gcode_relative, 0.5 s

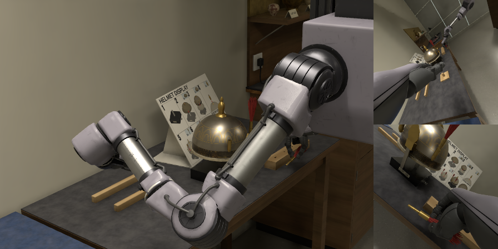R 435 -530 849, 10 -2 -99, 99 8 10, 9, tips 15 33 124, 21 56 125, 5 57 125, -12 42 56, -28 39 51. L 459 311 1045, 6 -18 -98, -25 95 -19, 42, tips 69 -88 86, 30 -140 101, 5 -149 106, -20 -141 101, -44 -119 89. Base. Camera -460 1214 1674, 59 -73 -34, -78 -62 -3

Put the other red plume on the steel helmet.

T1 G91 G1 X-28.8 Y78.4 Z53.4 A-14.3 B0.5 C34.5 S0.0
T2 G91 G1 X0.0 Y0.0 Z0.0 A0.0 B0.0 C0.0 S41.3
